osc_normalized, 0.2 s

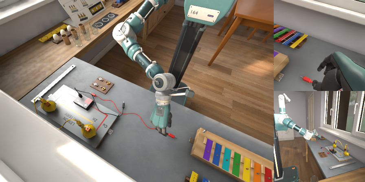R 606 69 67, 2 41 -91, 100 -4 0, 15, tips 15 25 124, 15 68 125, 7 43 74, -10 40 66, -22 39 60. Base. Camera 829 17 636, -51 -24 -83, -44 90 1

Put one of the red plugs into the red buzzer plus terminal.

[-0.006, 0.095, -0.101, 0.052, 0.004, -0.012, 0.69, 0.000, 0.000, 0.000, 0.000, 0.000, 0.000, 0.000, 0.000, 0.000, 0.000, 0.000, 0.000, 0.000, 0.000, 0.000, 0.000, 0.000, 0.000]
